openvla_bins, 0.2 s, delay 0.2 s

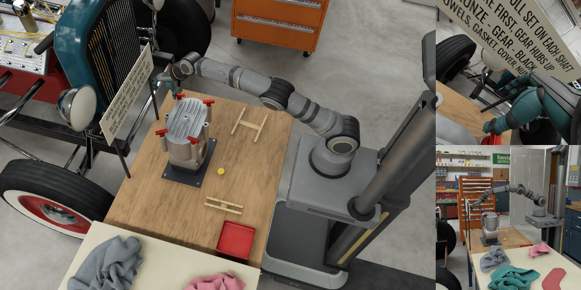R -201 -204 1368, -7 54 84, -89 -41 19, 70, tips 18 -4 104, 20 78 105, 6 79 105. Base. Camera 2028, 1 -56 -83

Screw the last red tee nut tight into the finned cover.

128 128 128 128 128 128 173 125 129 128 128 128 128 128 128 128 128 128 128
